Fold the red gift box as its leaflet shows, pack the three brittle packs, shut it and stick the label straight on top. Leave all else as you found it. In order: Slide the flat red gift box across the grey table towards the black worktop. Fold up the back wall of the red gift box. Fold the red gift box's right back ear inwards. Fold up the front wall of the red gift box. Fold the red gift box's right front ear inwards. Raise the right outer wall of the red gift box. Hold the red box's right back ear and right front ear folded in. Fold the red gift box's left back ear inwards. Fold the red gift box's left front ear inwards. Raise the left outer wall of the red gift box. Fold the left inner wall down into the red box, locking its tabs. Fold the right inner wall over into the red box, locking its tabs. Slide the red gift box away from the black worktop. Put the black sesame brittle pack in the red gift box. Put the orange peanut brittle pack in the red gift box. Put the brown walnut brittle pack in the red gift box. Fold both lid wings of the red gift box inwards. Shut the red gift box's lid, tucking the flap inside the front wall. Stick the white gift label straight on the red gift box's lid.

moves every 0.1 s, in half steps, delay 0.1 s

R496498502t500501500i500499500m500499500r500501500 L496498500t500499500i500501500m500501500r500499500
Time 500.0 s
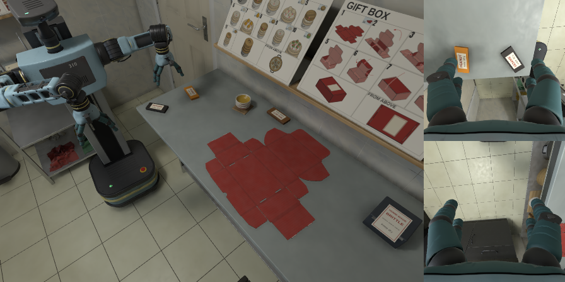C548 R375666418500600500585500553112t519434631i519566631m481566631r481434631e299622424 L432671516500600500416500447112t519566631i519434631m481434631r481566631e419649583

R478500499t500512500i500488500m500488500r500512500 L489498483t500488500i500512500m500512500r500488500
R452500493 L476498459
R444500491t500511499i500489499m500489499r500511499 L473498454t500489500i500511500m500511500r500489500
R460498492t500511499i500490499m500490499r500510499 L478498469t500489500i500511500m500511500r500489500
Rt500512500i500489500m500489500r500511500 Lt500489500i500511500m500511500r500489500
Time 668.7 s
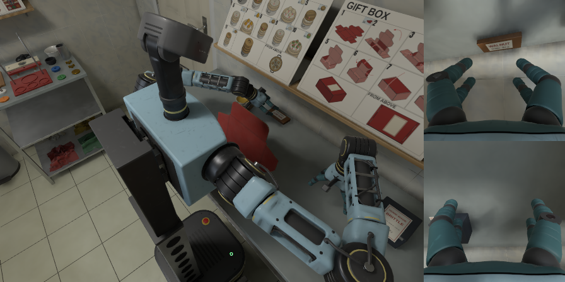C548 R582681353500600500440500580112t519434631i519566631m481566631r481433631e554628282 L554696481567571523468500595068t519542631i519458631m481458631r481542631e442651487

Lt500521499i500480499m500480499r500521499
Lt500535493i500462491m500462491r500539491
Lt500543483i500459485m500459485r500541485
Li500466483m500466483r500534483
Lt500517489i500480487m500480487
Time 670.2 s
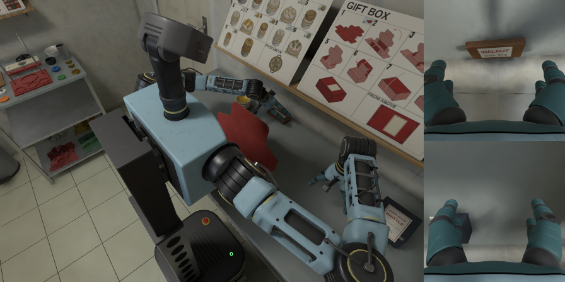C548 R582681353500600500440500580112t519434631i519566631m481566631r481433631e554628282 L565706487555578530451501587112t519578623i519421622m481421623r481579623e457655481

L533542522498486506500t500501500i500500501m500501501r500499501
L525538519498490504500t500495503i500505503m500506503r500492504
L523538517498492502500t500501500i500499500m500498500r500501500
L515528511500494502500i500498499m500497498r500502499
L508516506t500502499m500496498
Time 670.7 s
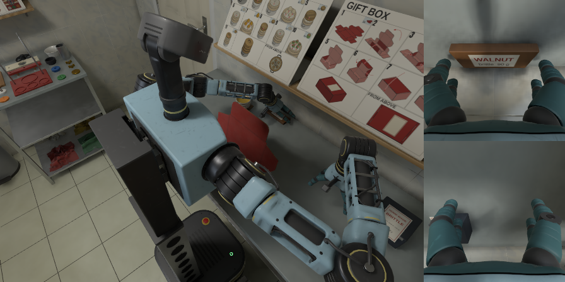C548 R582681353500600500440500580112t519434631i519566631m481566631r481433631e554628282 L572716492548581533443500582112t519576625i519426626m481426626r481574626e469657474

L500504502
hold
hold
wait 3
L496498502
hold
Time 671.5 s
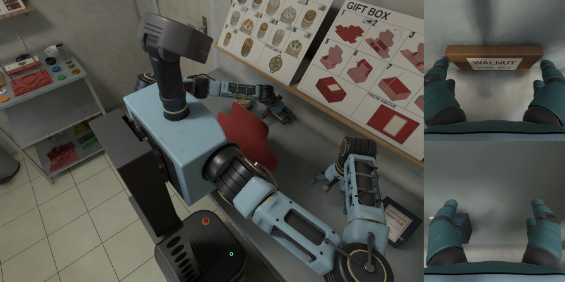C548 R582681353500600500440500580112t519434631i519566631m481566631r481433631e554628282 L573717492548581534442500581112t519577624i519423625m481423625r481577624e471657472

hold
hold
Lt500497502i500503502m500503502r500499501
Lt500495503i500505503m500505503r500496503
Lt500495503i500505503m500505503
Lt500495503i500505503m500505503r500495503
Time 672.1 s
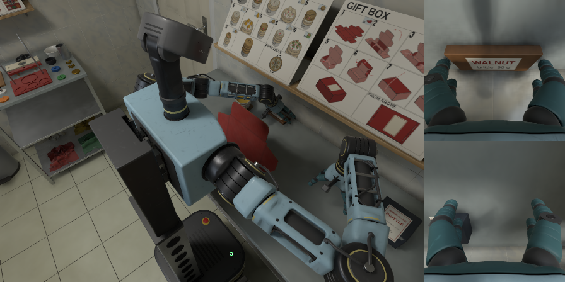C548 R582681353500600500440500580112t519434631i519566631m481566631r481433631e554628282 L572717492548581534442500581112t519574627i519426626m481426627r481575626e471657472

Lt500496503i500505503m500505503r500495503
Lt500496503i500504503m500505503r500495503
Lt500495502i500505502m500505502r500495502
Lt500493501i500500499m500505501r500495502
Lt500498501m500504501r500495502
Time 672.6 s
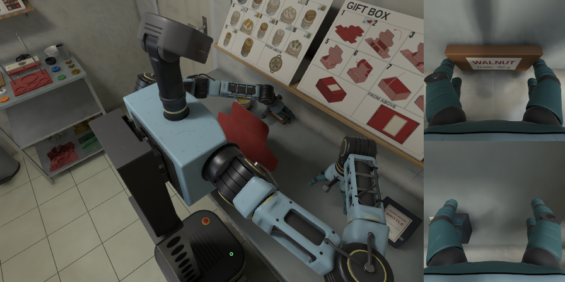C548 R582681353500600500440500580112t519434631i519566631m481566631r481433631e554628282 L572717492548581534442500581112t519567630i519431629m481433630r481568630e471657472

L498498500t500501500m500506501r500495501
Li500499499m500506500r500494500
Li500498499r500495500
Li500497499m500504500r500495500
Lm500505500r500495500
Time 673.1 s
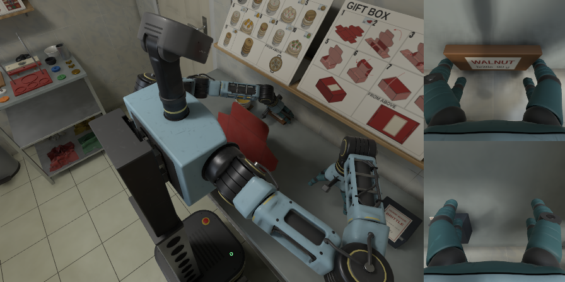C548 R582681353500600500440500580112t519434631i519566631m481566631r481433631e554628282 L572717492548581534442500581112t519567630i519428627m481441631r481560631e471657472

Lm500505500r500495500
Lm500505500r500495500
Lm500505500r500495500
Lm500505500r500495500
Lm500505500r500495500
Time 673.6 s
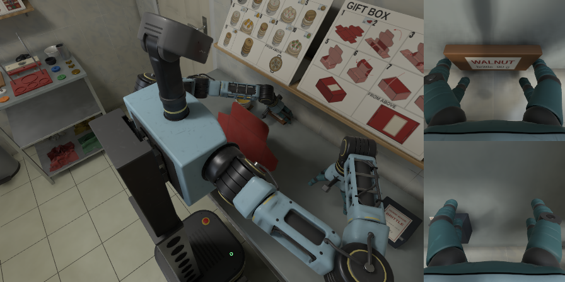C548 R582681353500600500440500580112t519434631i519566631m481566631r481433631e554628282 L572717492548581534442500581112t519567630i519426627m481448631r481553631e471657472

Lm500505500r500495500
Lm500505500r500495500
Lm500505500r500495500
Lm500505500r500495500
Lm500505500r500495500
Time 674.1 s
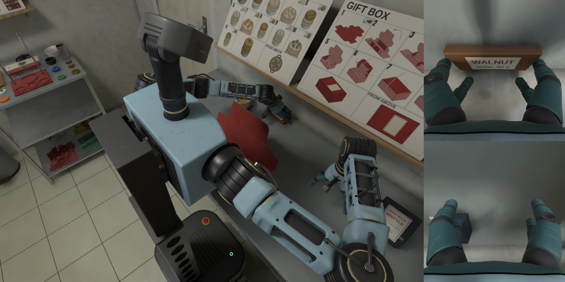C548 R582681353500600500440500580112t519434631i519566631m481566631r481433631e554628282 L572717492548581534442500581112t519567630i519426627m481455631r481546631e471657472

Lm500505500r500495500
Lm500505500r500495500
Lm500505500r500495500
Lm500505500r500495500
Lm500505500r500495500
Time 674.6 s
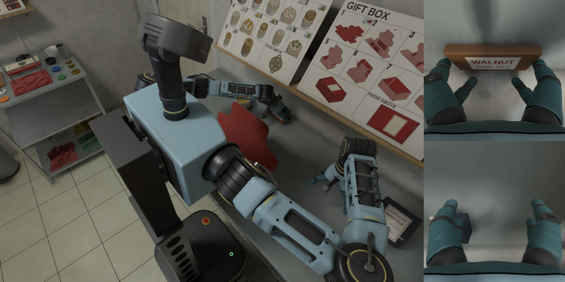C548 R582681353500600500440500580112t519434631i519566631m481566631r481433631e554628282 L572717492548581534442500581112t519567630i519426627m481462631r481539631e471657472

Lm500505500r500495500
Lm500505500r500495500
Lm500505500r500495500
Lm500505500r500495500
Lm500505500r500495500
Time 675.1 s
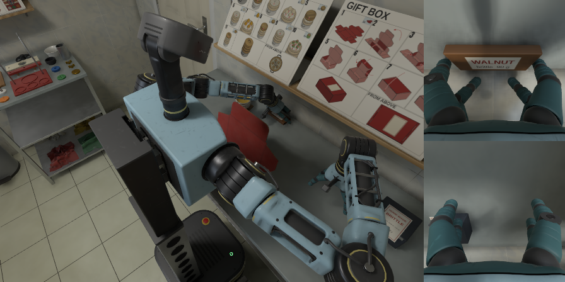C548 R582681353500600500440500580112t519434631i519566631m481566631r481433631e554628282 L572717492548581534442500581112t519567630i519426627m481469631r481532631e471657472

Lm500505500r500495500
Lm500505500r500495500
Lm500505500r500495500
Lm500505500r500495500
Lm500505500r500495500
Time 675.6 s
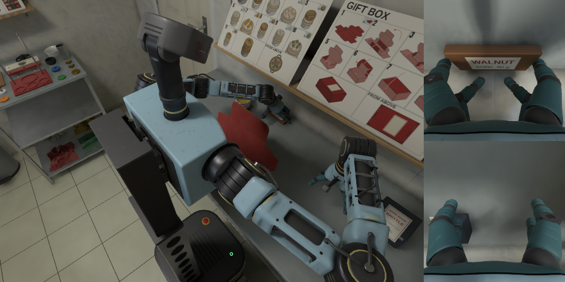C548 R582681353500600500440500580112t519434631i519566631m481566631r481433631e554628282 L572717492548581534442500581112t519567630i519426627m481476631r481525631e471657472

Lm500505500r500495500
Lm500505500r500495500
Lm500505500r500495500
Lm500505500r500495500
Lm500505500r500495500
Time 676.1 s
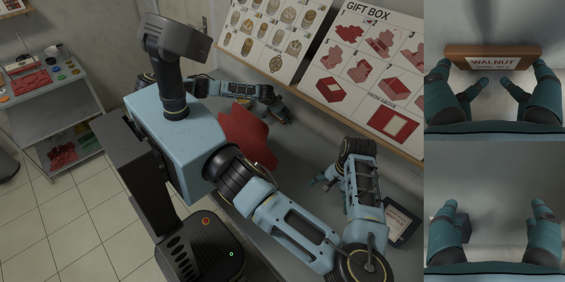C548 R582681353500600500440500580112t519434631i519566631m481566631r481433631e554628282 L572717492548581534442500581112t519567630i519426627m481483631r481517631e471657472

Lm500505500r500495500
Lm500505500r500495500
Lm500505500r500495500
Lm500505500r500495500
Lm500505500r500495500
